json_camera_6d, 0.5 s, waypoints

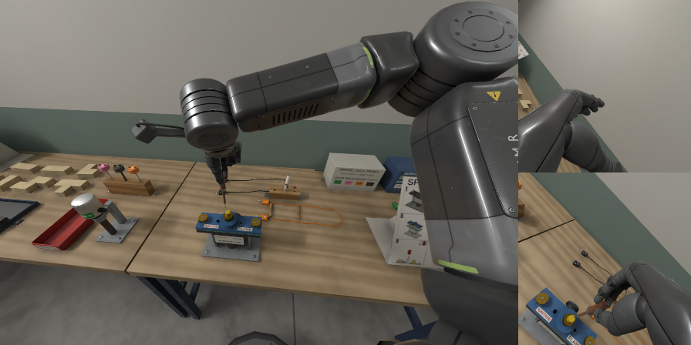R -96 12 435, -1 78 63, -11 -62 77, 5, tips 15 36 124, 23 54 125, 6 56 126, -10 43 55, -22 42 51. L -263 -134 133, 50 -48 72, 84 47 -27, 96, tips 15 12 123, 21 -106 124, 4 -106 125, -13 -107 122, -28 -104 102. Base. Head -15 38. Camera 1428, 1 -78 -63
{"right": {"position": [-0.096, 0.012, 0.435], "rotation": [-0.994, 0.062, -0.095, -0.113, -0.625, 0.772], "gripper": 0.005, "thumb": [0.015, 0.036, 0.124], "index": [0.023, 0.054, 0.125], "middle": [0.006, 0.056, 0.126], "ring": [-0.010, 0.043, 0.055], "little": [-0.022, 0.042, 0.051]}, "left": {"position": [-0.263, -0.134, 0.133], "rotation": [0.214, -0.742, -0.635, 0.841, 0.471, -0.267], "gripper": 0.096, "thumb": [0.015, 0.012, 0.123], "index": [0.021, -0.106, 0.124], "middle": [0.004, -0.106, 0.125], "ring": [-0.013, -0.107, 0.122], "little": [-0.028, -0.104, 0.102]}, "base": [0.000, 0.000, 0.000], "head": [-0.262, 0.662]}

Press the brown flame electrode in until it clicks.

{"right": {"position": [-0.059, 0.065, 0.473], "rotation": [-0.996, -0.070, 0.059, 0.090, -0.619, 0.780], "gripper": 0.000, "thumb": [0.014, 0.049, 0.119], "index": [0.022, 0.048, 0.123], "middle": [0.006, 0.047, 0.122], "ring": [-0.010, 0.043, 0.056], "little": [-0.022, 0.042, 0.050]}, "left": {"position": [-0.263, -0.134, 0.133], "rotation": [0.215, -0.742, -0.635, 0.841, 0.472, -0.266], "gripper": 0.096, "thumb": [0.015, 0.012, 0.123], "index": [0.021, -0.106, 0.124], "middle": [0.004, -0.106, 0.125], "ring": [-0.013, -0.107, 0.122], "little": [-0.028, -0.104, 0.102]}, "base": [0.000, 0.000, 0.000], "head": [-0.262, 0.662]}
